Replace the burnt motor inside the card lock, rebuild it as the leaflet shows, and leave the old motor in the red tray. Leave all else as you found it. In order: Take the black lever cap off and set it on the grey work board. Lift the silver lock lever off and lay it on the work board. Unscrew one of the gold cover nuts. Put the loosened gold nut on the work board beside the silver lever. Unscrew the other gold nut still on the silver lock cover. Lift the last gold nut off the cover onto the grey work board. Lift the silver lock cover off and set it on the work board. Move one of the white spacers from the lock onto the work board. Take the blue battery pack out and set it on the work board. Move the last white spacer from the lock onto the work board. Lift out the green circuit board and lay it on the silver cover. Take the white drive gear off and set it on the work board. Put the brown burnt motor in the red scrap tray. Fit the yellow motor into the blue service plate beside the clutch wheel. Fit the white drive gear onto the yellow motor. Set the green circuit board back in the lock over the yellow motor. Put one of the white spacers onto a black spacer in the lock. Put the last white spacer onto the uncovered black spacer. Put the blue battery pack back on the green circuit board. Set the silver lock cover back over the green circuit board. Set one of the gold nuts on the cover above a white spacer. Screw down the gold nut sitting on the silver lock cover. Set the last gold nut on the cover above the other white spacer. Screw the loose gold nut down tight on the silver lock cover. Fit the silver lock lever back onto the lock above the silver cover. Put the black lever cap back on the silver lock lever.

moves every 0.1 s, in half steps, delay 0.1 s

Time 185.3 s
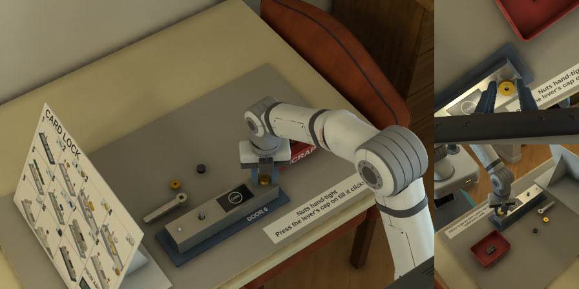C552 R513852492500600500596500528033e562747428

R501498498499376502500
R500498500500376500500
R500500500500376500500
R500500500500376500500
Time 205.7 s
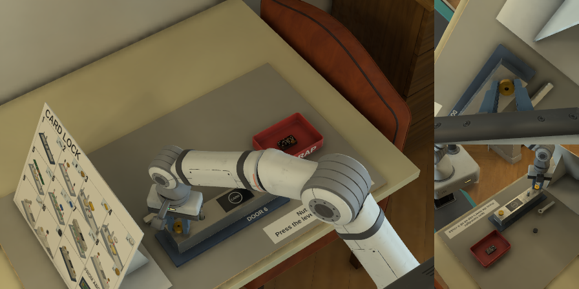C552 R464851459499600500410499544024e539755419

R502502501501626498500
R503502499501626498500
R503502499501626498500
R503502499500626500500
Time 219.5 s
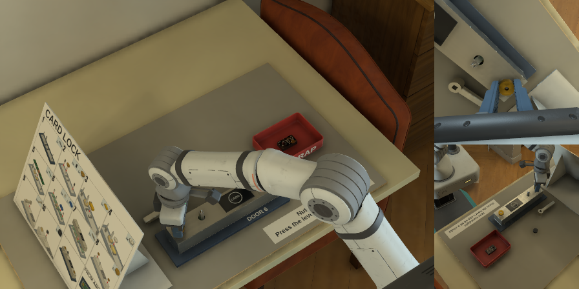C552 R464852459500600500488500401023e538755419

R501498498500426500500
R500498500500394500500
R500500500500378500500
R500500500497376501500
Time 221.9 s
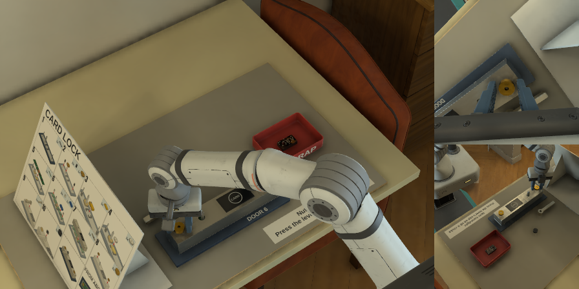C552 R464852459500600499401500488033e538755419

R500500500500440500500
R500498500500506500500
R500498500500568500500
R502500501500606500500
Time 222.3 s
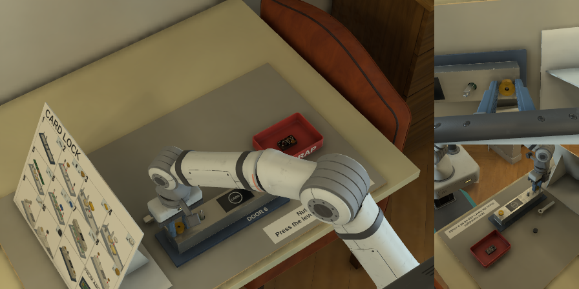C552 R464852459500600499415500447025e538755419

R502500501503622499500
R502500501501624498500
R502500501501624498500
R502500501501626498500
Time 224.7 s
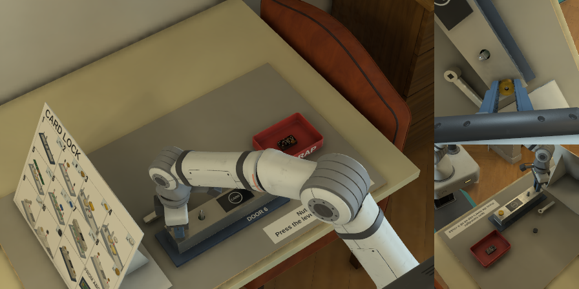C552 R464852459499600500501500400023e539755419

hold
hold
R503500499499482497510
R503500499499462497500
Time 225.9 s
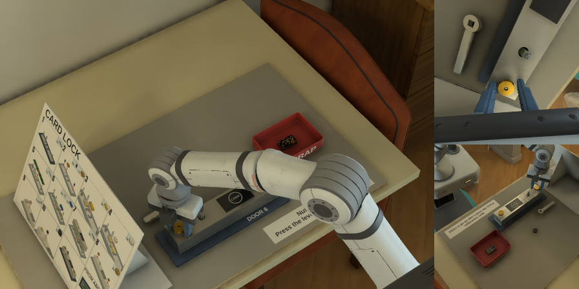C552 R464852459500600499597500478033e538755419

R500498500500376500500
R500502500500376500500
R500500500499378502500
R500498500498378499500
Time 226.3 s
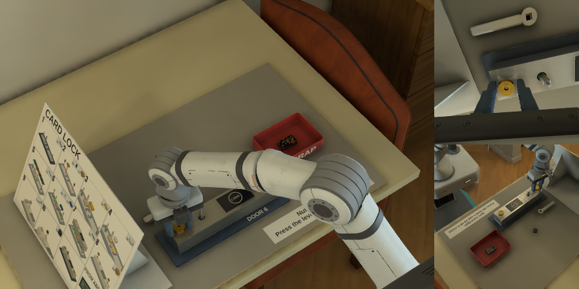C552 R464852459500600500585500553033e538755419

R500500500498376499500
R501500498500376500500
R501500498499378502500
R500498500499378502500
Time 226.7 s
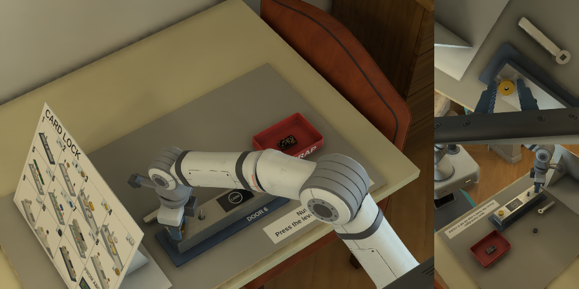C552 R464852459500600500513500599033e538755419

R499500502500376500500
R500500500500376500500
R501500498500376500500
R500500500497378501500
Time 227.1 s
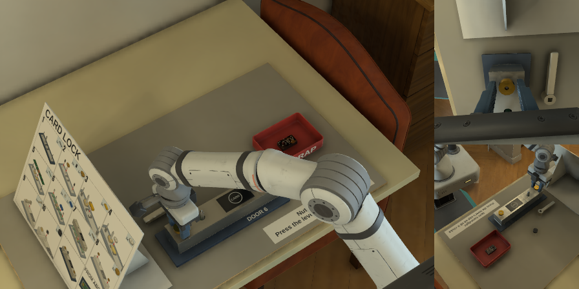C552 R464852459500600500424500565033e538755419

R500498500497378501500
R500500500500388500481
R500500500502440501500
R500500500500506500500
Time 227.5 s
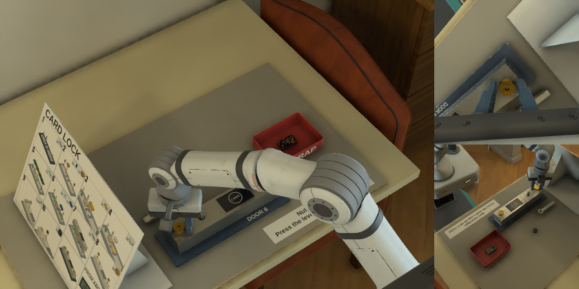C552 R464852459500600499400500496033e538755419

R502498501500568500500
R502500501500606500500
R503500499501622498500
R503500499501626498500
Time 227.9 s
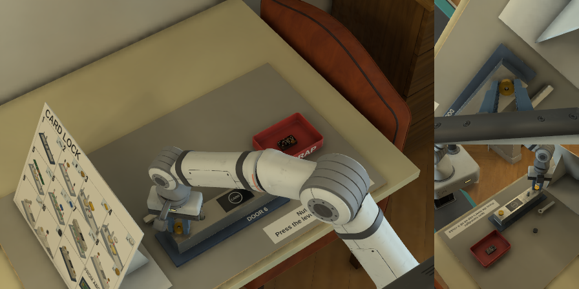C552 R464852459500600499404500530023e538755419

R503500499501626498500
R503500499501626498500
R503500499501626498500
R503500499501626498500
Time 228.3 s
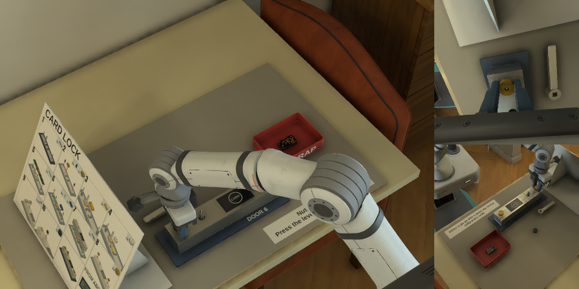C552 R464852459499600500463500593023e539755419

R503500499501626498500
R503500499501626498500
R503500499501626498500
R503500499499626497500
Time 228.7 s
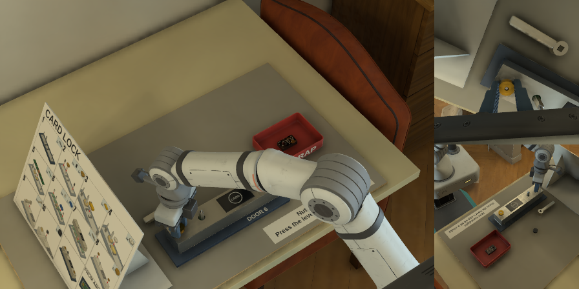C552 R464852459499600500550501587023e539755419

R503500499499626497500
R503500499501626498500
R503500499501626498500
R503500499501624498500
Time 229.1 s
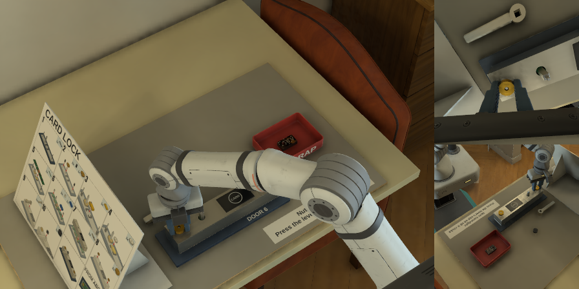C552 R464852459499600500600501504023e539755419

R503500499499626497500
R503500499499626497500
R503500499501628498500
R501500498501620498500
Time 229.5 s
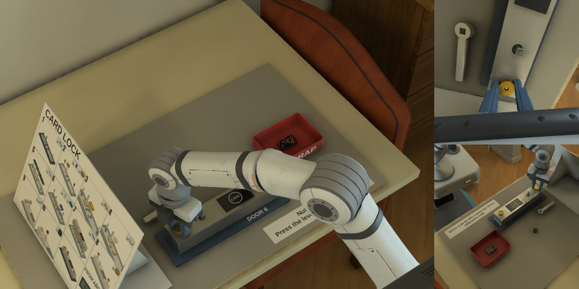C552 R464852459500600499567500425026e538755419

R501500498501578498500
R501500498500532500500
hold
hold
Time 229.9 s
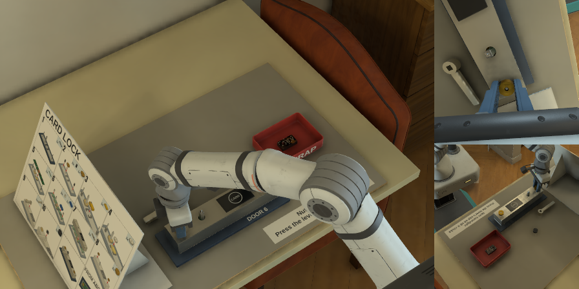C552 R464852459500600500526500403023e538755419

R501500498500530500500
R501500498500554500500
R501500498500544500500
R500498500500520500500
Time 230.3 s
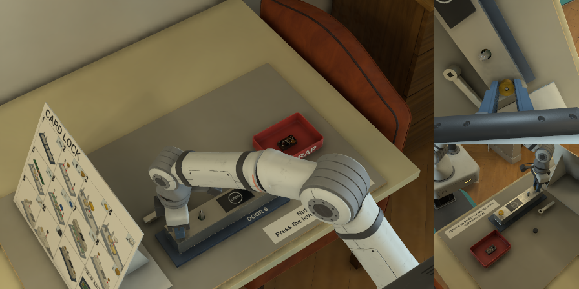C552 R464852459500600500509500400025e538755419

hold
hold
hold
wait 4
R500496500500532500500
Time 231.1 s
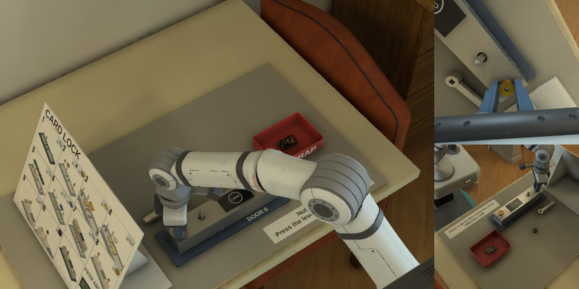C552 R464852459500600500501500400024e538755419

R500496500500556500500
R500496500500544500500
R500498500500518500500
hold
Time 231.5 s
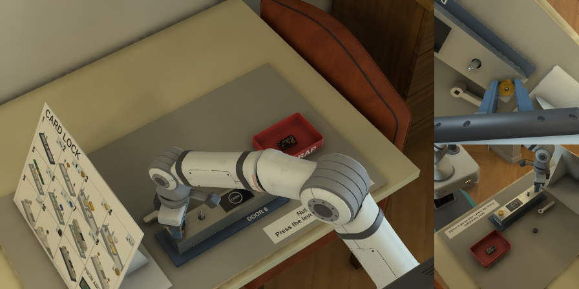C552 R464852459500600499475499403025e538755419

hold
R500498500500500500515
hold
hold
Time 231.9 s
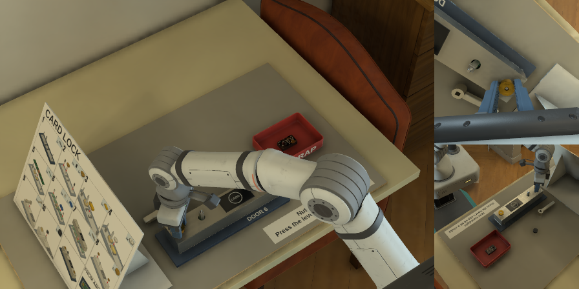C552 R464852459500600499474499403025e538755419

hold
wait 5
R501502498
hold
R500500500
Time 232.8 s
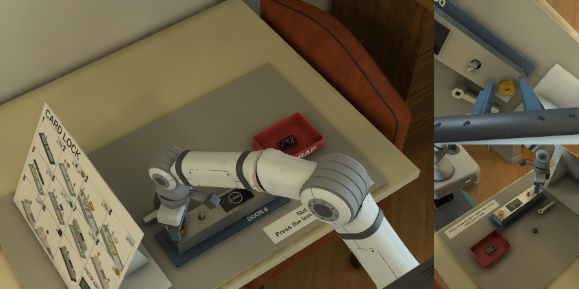C552 R464852459500600499474499403040e538755419

hold
R500496500
R500480500
R501462503500498500500
R498450515501486498500
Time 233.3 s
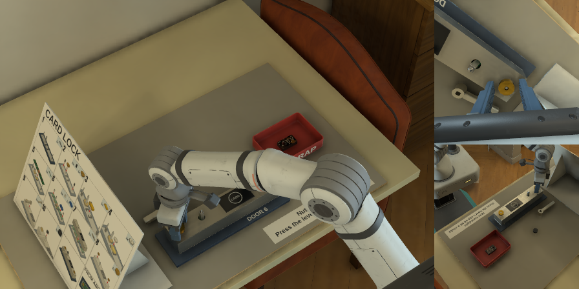C552 R464851459500600499474499403040e539754419

R491458532502468497496
R483492560502440494500
R479530581501420491500
R478560588501418491500
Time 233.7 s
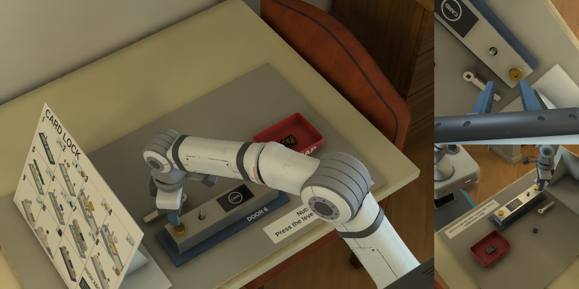C552 R462844466502600501498501400036e538756421

R481570575501426491500
R486562555502444494500
R489546536502464497500
R495522516501482498500
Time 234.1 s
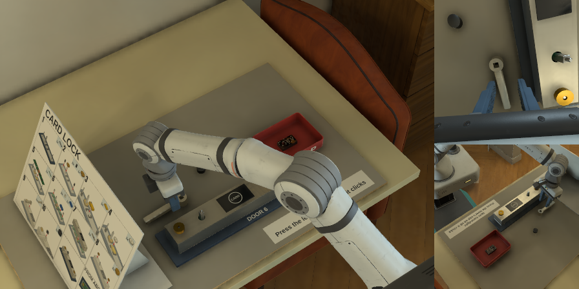C552 R458858482507600504550500414036e527770432

R500506504500494500500
hold
hold
R498514499
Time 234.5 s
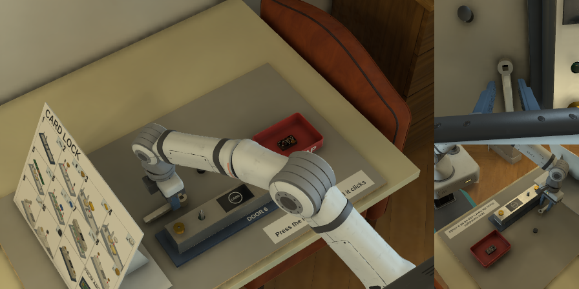C552 R458860484507600505555500416036e527770433

R498528499
R500534500
R500528500500500500464
R500518500
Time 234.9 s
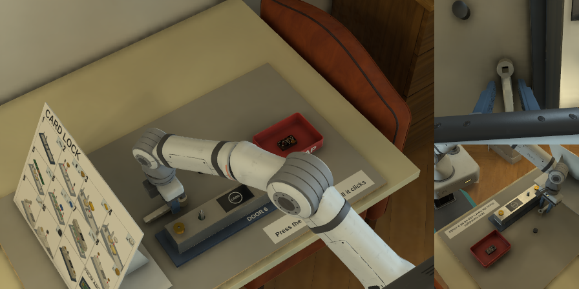C552 R457865484508600505554500416036e525772434

R500510500
hold
hold
hold
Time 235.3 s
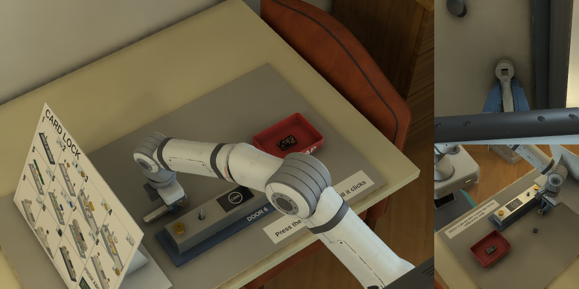C552 R457867484507600505554500416016e525773434

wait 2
R501480498
R502458497500494500500
R513430487497472501500
R526416474494448501500
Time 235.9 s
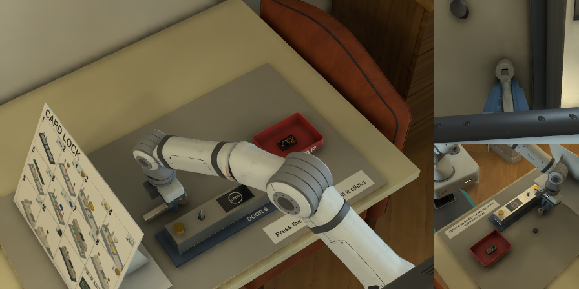C552 R458863484507600505556500417015e526771433

R543414458493420500500
R554424449490398501500
R557444444490388501500
R557462444492386502500
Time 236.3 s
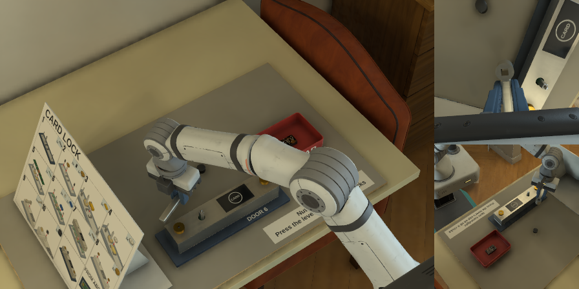C552 R467845474504600503594497466015e540755423

R556482445493388503500
R554496449494396501500
R541506462494422501500
R523512474497450501500
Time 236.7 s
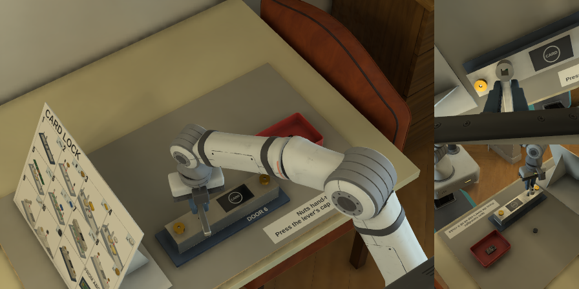C552 R477842465500600502594499534015e549748417

R511510490500476500500
R505502496500492500500
R500498500
hold
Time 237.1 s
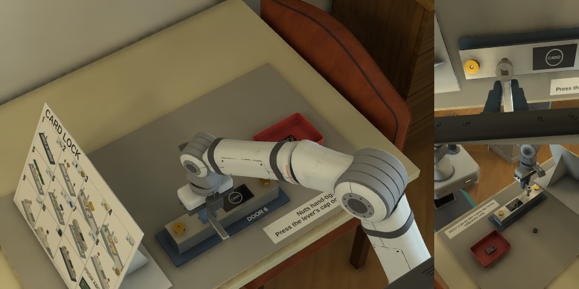C552 R480843461500600501584500555015e552746415

hold
hold
R500502500
R500506500
R500512500
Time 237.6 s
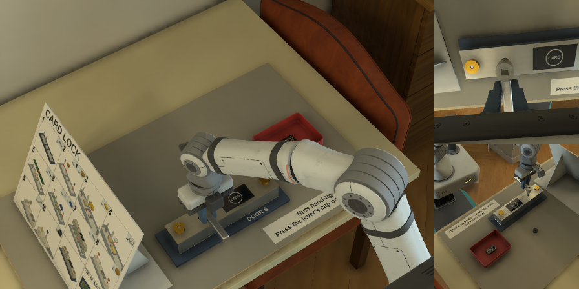C552 R480844461500600501584500555015e552747415

R500516500
R500514500
R501510498
hold
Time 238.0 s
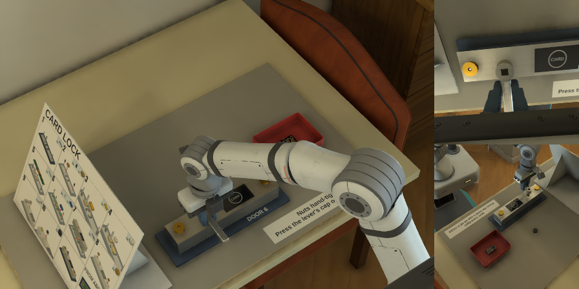C552 R480847461500600501584500555015e551747416

hold
hold
R500506500
R500514500
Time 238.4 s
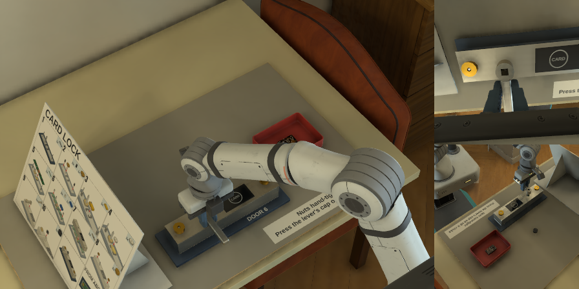C552 R480848461500600501584500555015e551747416

R500520500
R500522500
R500516500500498500500
R500508500
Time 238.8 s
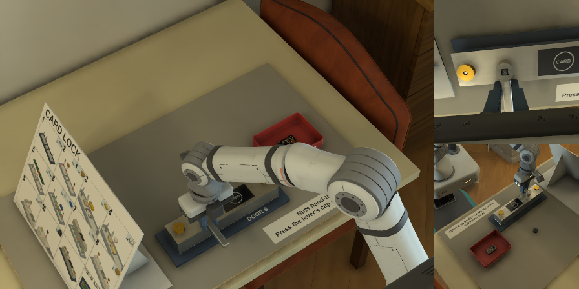C552 R480852461500600501584500555015e549748417

R500502500
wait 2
R500502500498500499521
R500500500
hold
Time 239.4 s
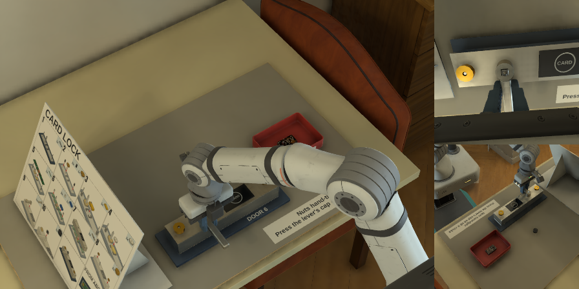C552 R480852461500600501583500555015e549748417

R500500500500500500500
hold
hold
hold
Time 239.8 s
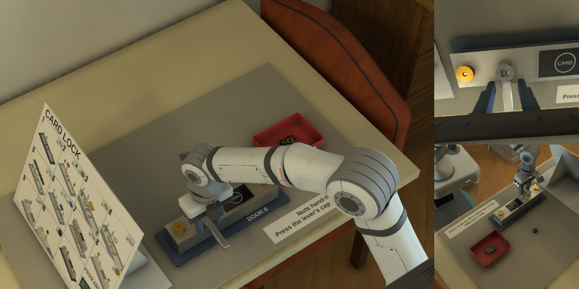C552 R480852462500600500583500555036e549748417

hold
R501482498
R500462500
R501434503
R499422509500500500503
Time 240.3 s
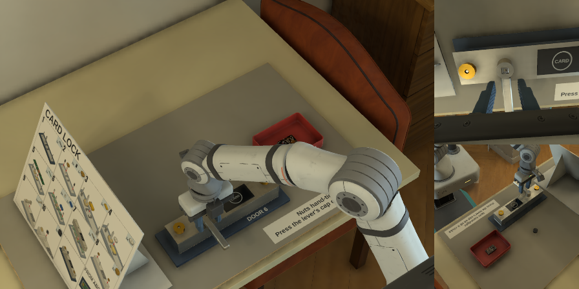C552 R480848461500600500583500555036e550748416

R498444529
R494480551
R491520575
R489540588
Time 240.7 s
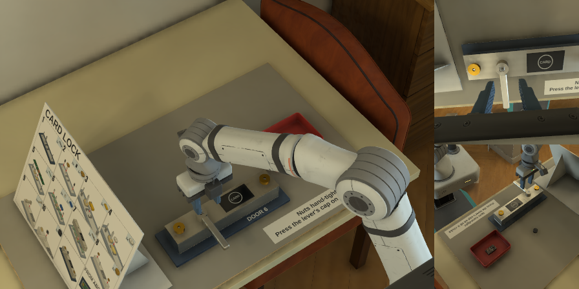C552 R479838469500600500583500555039e550749420

R489550595
R489550595
R491548593
R491550593
